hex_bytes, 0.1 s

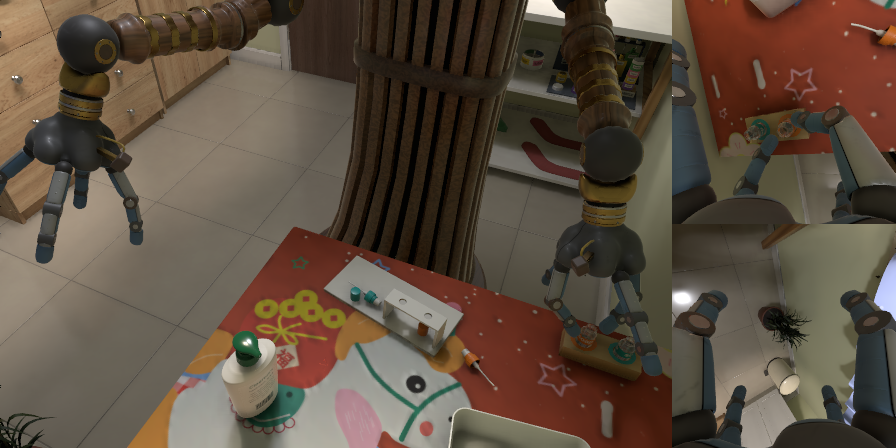R -437 562 593, -29 87 -41, -93 -35 -9, 195, tips 0 -110 179, 110 0 179, 0 109 179, -110 0 179. L 416 694 488, 5 90 -43, -99 0 -11, 34, tips 0 27 179, 145 0 158, 0 -27 178, -145 0 158. Base. Camera 762, 0 69 72, 100 0 0

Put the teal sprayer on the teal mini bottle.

80080080080080080000080080080080080080080080080080080080082F83278A7F57E27DCD8E80081A80D8178007E68007D980D7E98007E6800800800
